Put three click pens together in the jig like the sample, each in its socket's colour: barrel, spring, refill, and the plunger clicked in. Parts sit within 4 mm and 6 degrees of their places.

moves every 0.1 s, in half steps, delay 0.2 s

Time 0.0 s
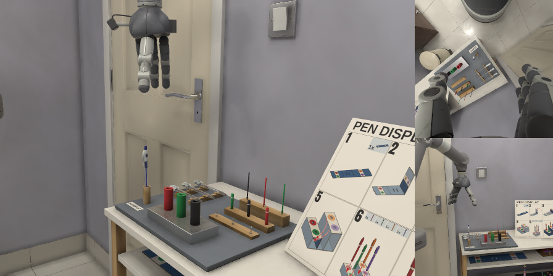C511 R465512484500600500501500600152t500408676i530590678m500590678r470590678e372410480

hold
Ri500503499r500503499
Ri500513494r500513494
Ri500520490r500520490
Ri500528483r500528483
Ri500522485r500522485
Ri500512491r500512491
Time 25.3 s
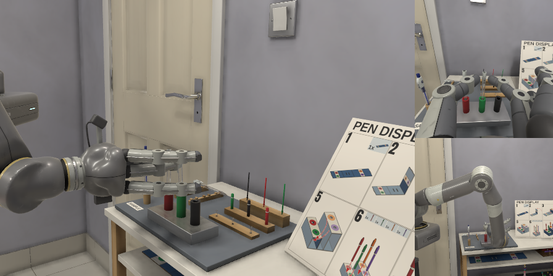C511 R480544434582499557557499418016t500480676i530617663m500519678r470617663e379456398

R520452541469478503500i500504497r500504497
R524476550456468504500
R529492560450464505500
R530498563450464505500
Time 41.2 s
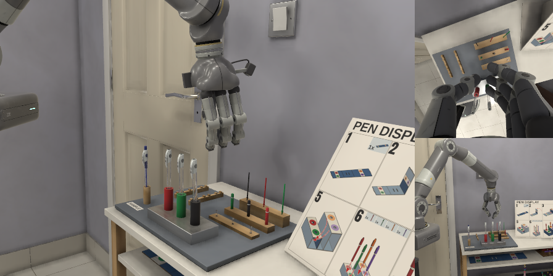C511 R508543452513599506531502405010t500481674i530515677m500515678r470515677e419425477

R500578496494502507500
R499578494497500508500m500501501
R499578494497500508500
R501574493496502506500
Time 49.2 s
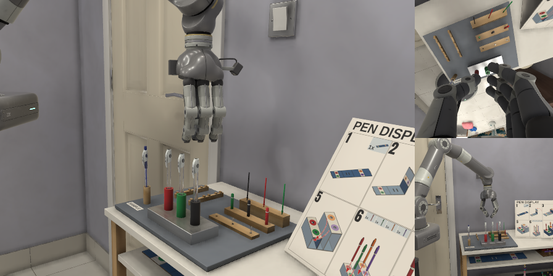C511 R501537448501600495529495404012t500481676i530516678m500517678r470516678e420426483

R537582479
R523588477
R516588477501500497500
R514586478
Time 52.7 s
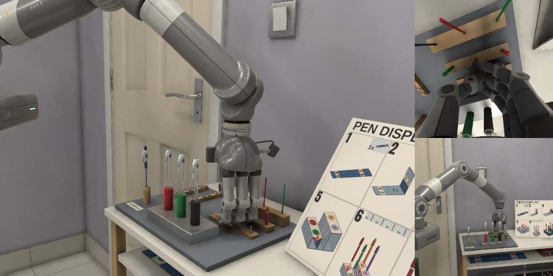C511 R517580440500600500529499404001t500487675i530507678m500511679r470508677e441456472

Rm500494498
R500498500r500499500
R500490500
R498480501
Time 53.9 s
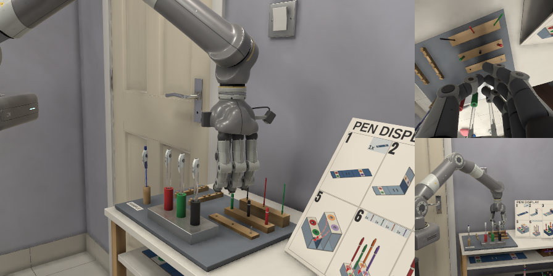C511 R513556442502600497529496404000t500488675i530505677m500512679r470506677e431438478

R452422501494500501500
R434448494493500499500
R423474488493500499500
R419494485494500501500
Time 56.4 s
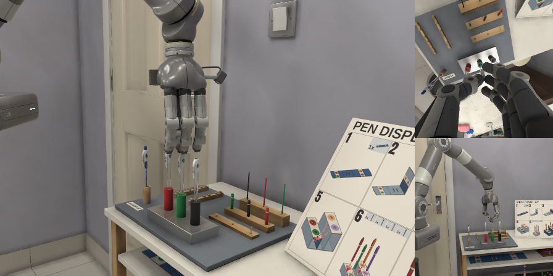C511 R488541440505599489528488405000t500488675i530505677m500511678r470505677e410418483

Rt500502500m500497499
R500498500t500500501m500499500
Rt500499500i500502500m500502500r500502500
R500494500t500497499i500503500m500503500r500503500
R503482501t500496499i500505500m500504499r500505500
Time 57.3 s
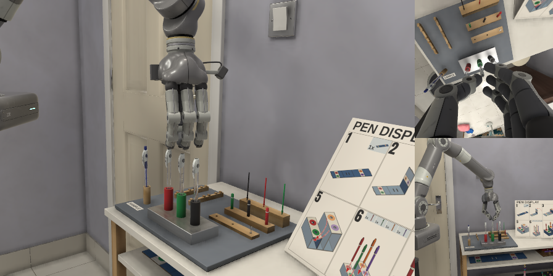C511 R490537440504599489529489405011t500482675i530512677m500517678r470512677e411419482

R599506491508500503500r500502500
R591526488508500503500
R579548485507500501500r500501500
R556570479
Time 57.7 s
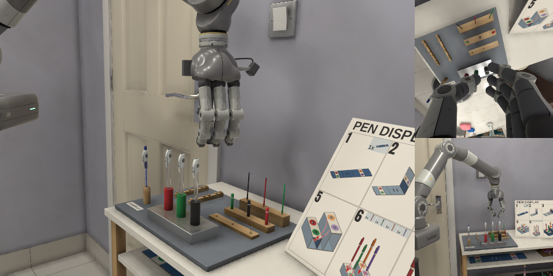C511 R509537438502600495529495404012t500481675i530517678m500517679r470516678e426433477

R538582477504500498500
R524586476
R519588474
R516586477501500497500
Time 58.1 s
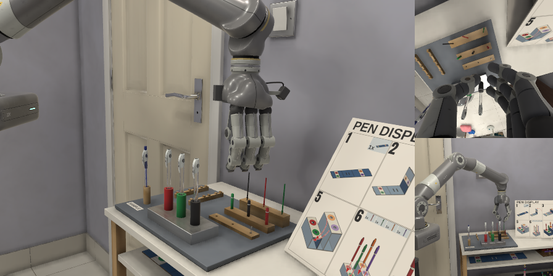C511 R521552434500600498529499404012t500481676i530517678m500517679r470517678e437449471

R515580480502500499500
R512558482
R508538488
R503516497
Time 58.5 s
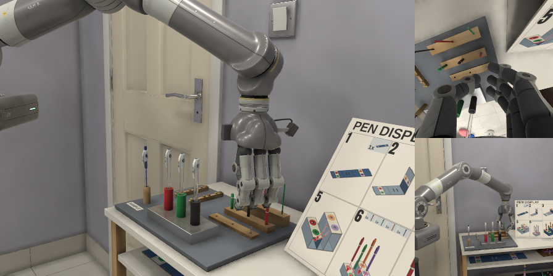C511 R524570429499600500529500404012t500481676i530517678m500517679r470517678e442462466

R499506498
hold
R500500500
hold
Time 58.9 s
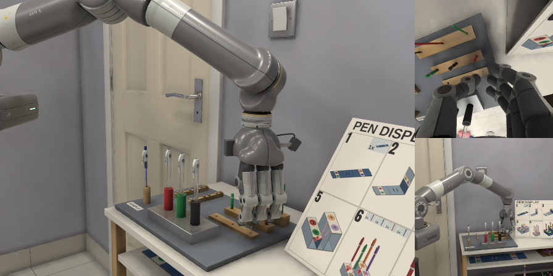C511 R525574428500600499529499404012t500481676i530517678m500517679r470517678e443464466

hold
hold
R498510501
R499522503
R499524503
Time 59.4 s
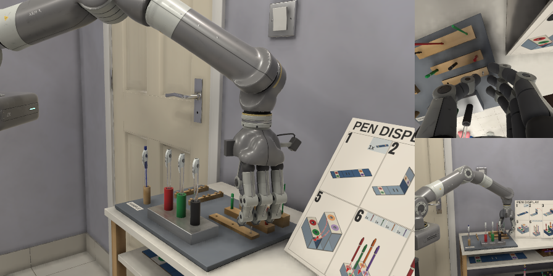C511 R525575429500600499529499404012t500481676i530517678m500517679r470517678e443464466

R501518502
R500516500
R500514500
R500508500
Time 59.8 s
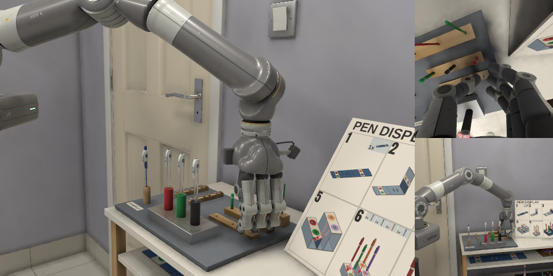C511 R525579429500600499529499404012t500481676i530517678m500517679r470517678e444467466

hold
hold
Rt500504500i500495500m500494499r500496500
hold
Rt500504500m500494500r500496500
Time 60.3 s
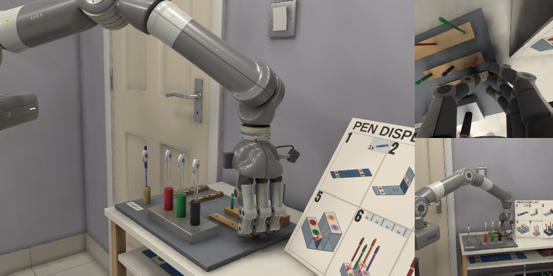C511 R525580429500600499529499404012t500481676i530517678m500517679r470517678e444467465

Rt500504500i500495500m500495500r500496500
Rt500504500i500495500m500495500r500496500
Rt500499500i500495500m500499500r500496500
Rt500499500m500500499r500495500
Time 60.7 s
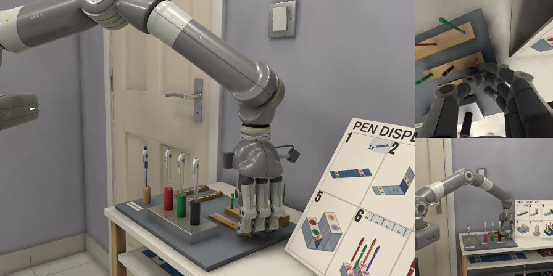C511 R525580429500600499529499404002t500485676i530511678m500511678r470512678e444467465

Rt500503499i500500499m500497499r500500499
Rt500507498i500499499m500496499r500500499
Rm500496499
Rm500495498
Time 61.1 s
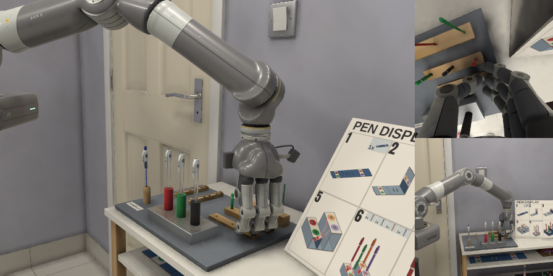C511 R525580429500600499529499404002t500485676i530507677m500511678r470508677e444467465

Rm500494498r500499500
Rm500493498
Ri500499500
Rm500493497
R500496500
R500486500
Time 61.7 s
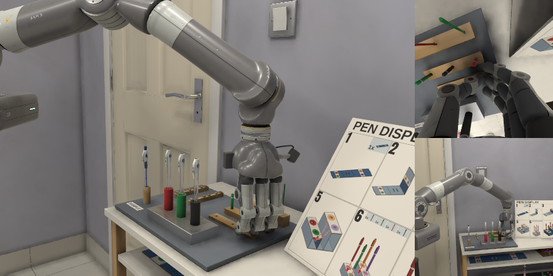C511 R525580429500600499529499404001t500487675i530506677m500511679r470508677e444467465

R498474501
R495464504
R492448506497500499500
R490424507
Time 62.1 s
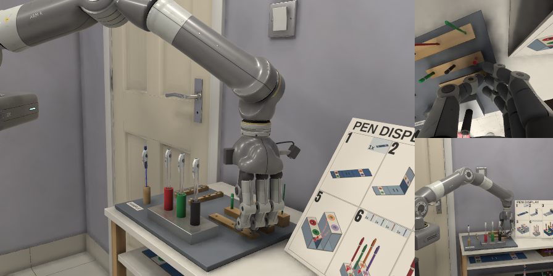C511 R525576429500600499529499404000t500487675i530506677m500511679r470508677e443464466

R484406509497500499500
R483396510496500500500
R481394511496500500500
R476396511496500500500
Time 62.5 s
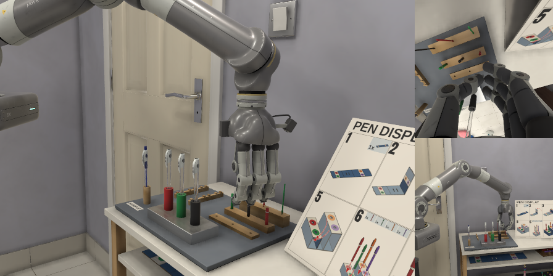C511 R522559431502600497529497404000t500487675i530506677m500511679r470508677e437449471

R462410504494500501500
R442434497494500501500
R425464494493500499500
R416488489493500499500
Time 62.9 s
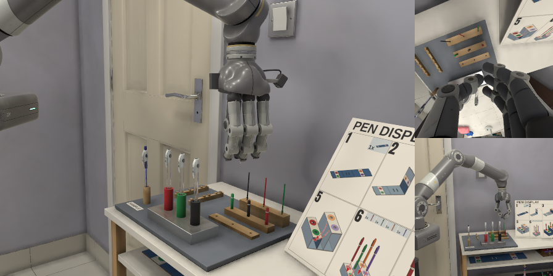C511 R515538432503600493529492405000t500487675i530506677m500511679r470508677e427434476

R427500488494500501500
R447504489
R467504495498500501500
R486502498498500501500
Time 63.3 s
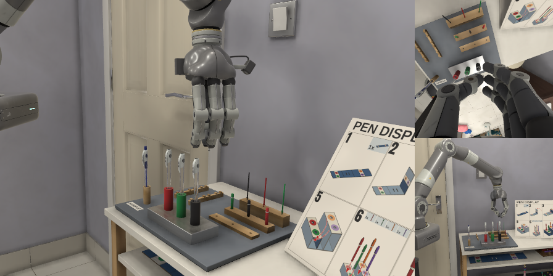C511 R499535430505599488528487405000t500487675i530506677m500511679r470508677e416423479

R496500500
hold
hold
hold
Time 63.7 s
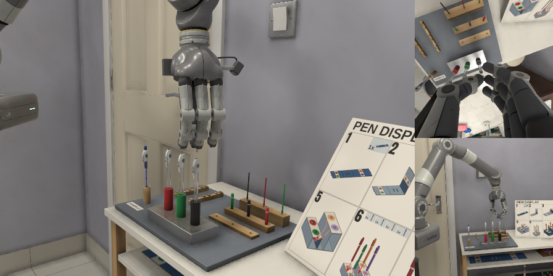C511 R496536429504599487529487405000t500487675i530506677m500511679r470508677e415422479

hold
hold
R501506502503500501500
R499512503507500501500
R501514502
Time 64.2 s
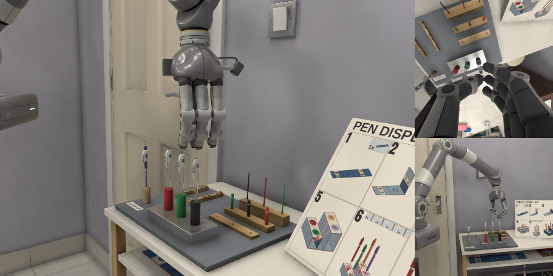C511 R496536429504599488529487405000t500487675i530506677m500511679r470508677e415422479

R501512502
R501512502
R500512500
R499510498
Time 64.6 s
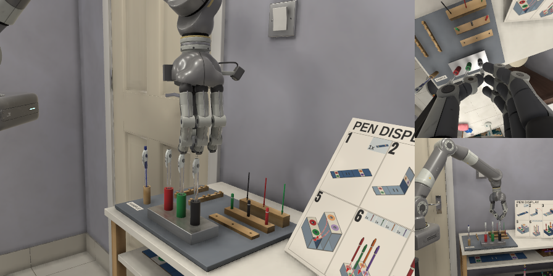C511 R496539430504599490529490405000t500487675i530506677m500511679r470508677e417424477

R499508498
R500506500
hold
hold
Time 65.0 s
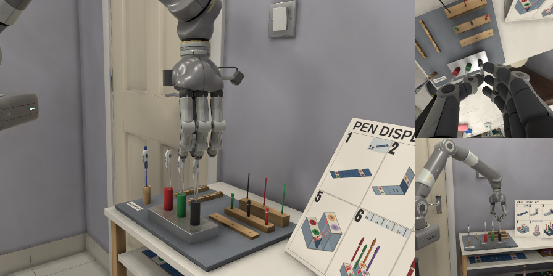C511 R496541430504599490529490405000t500487675i530506677m500511679r470508677e417424477

hold
R498498501t500502499m500496499
R500498500t500501500m500499500
R500496500t500498500i500502500m500502500r500502500
R500494500t500497500i500503500m500503500r500503500
R503482501t500496500i500505500m500504499r500505500
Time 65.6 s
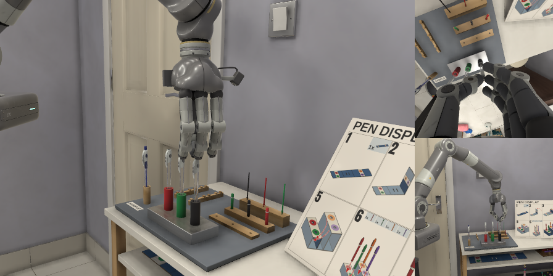C511 R496541430504599490529490405001t500487676i530506677m500512679r470508677e417424477

R510472507t500493500i500509500m500506499r500507500
R532476523t500495500i500509501r500507501
R559488540498500501500m500503500
R577498551r500503501
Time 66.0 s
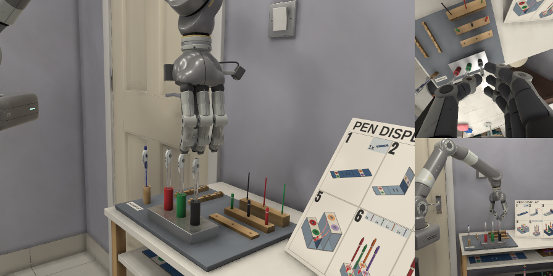C511 R497536431504599490528490405011t500482676i530512677m500517678r470514677e417424478

R584502557496500500500
R586508556i500501500
R583520555497500497500
R575540546m500499500
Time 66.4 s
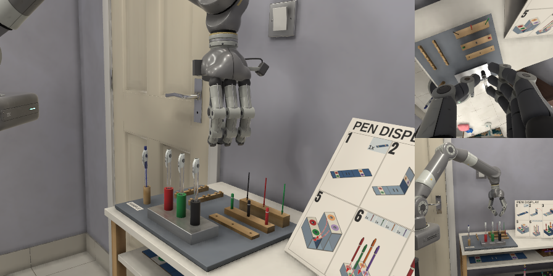C511 R514536442503599488528488405015t500480676i530517678m500519678r470517678e427434483

R563556538
R550568528499500498500
R538572522
R527558516
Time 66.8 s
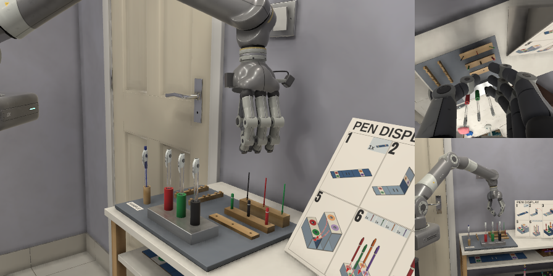C511 R530545452504599487528486405014t500480676i530518678m500518678r470517678e438449486

R517538510
R510518502
R504508500
hold
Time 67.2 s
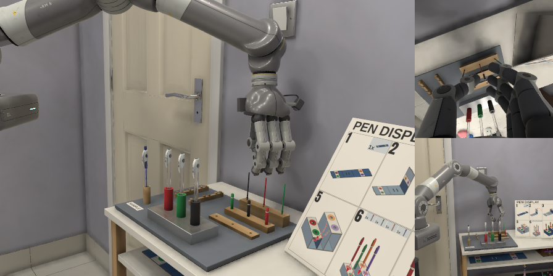C511 R535557455504599486528486405014t500480676i530518678m500518678r470517678e442457486

hold
hold
hold
hold
R500510500501500502500
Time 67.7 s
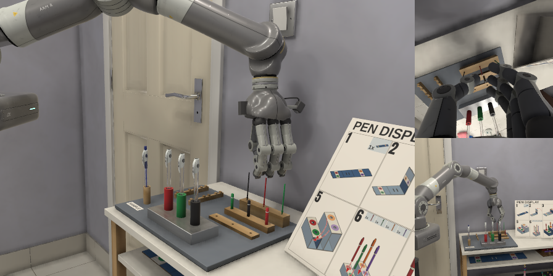C511 R536557455504599487528486405014t500480676i530518678m500518678r470517678e442457486

R500520500500500504500
R500524500
R501518502
R501516502
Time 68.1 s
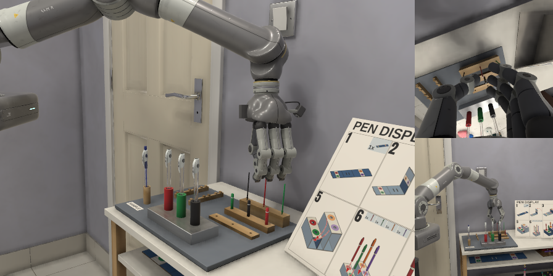C511 R536561455502599486529486405014t500480676i530518678m500518678r470517678e443460486

R500514500
hold
R500502500
R500500500
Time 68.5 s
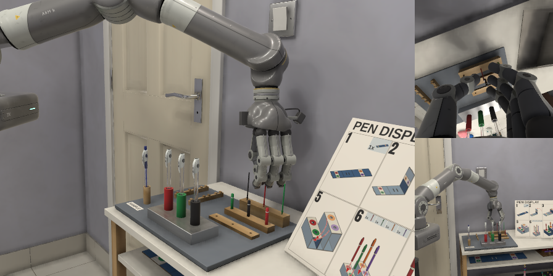C511 R536564455502599487529486405014t500480676i530518678m500518678r470517678e444461486

hold
Rt500504500i500496500m500495500r500496500
Rt500505500m500494500r500495500
Ri500495500m500494500r500495500
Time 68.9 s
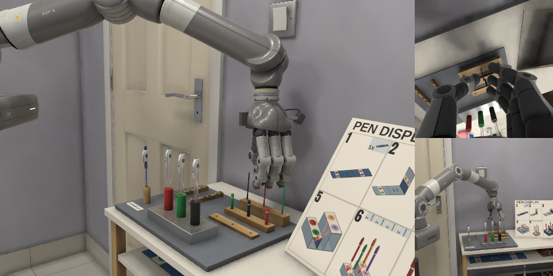C511 R536564455503599487529486405013t500480676i530517678m500517678r470517678e444461486

Rt500505500i500495500m500494500r500495500
Rt500505500i500495500m500494500r500495500
Rt500505500i500495500r500495500
Rt500501500i500500499m500498499r500499500
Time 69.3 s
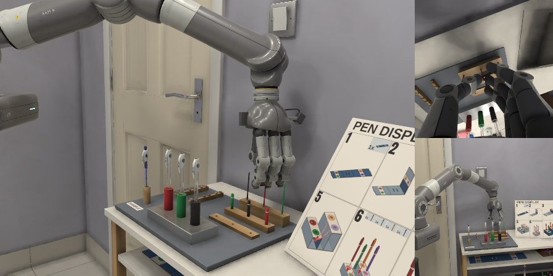C511 R536564455503599487529486405001t500486676i530511678m500510679r470511678e444461486

Rt500502498i500500499m500497498r500500499
Rt500502499i500501500
Rt500504499i500499501m500495499r500499500
Ri500498500
R500496500
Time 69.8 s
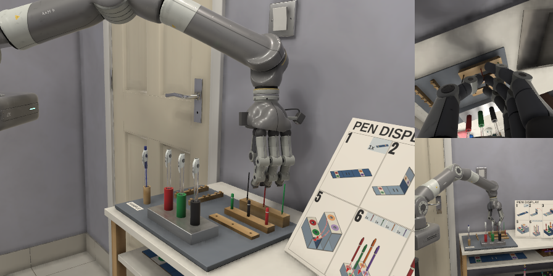C511 R536564455503599487529486405000t500487676i530510677m500510678r470509677e444461486

R500482500
R500466500
R497454499
R493448499
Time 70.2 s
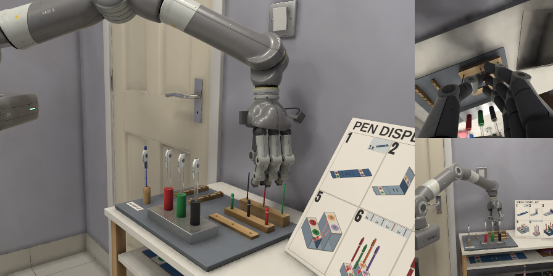C511 R536561455503599486529486405000t500487676i530508677m500510679r470508678e443460486

R479440496
R463430495
R452420495
R447414495
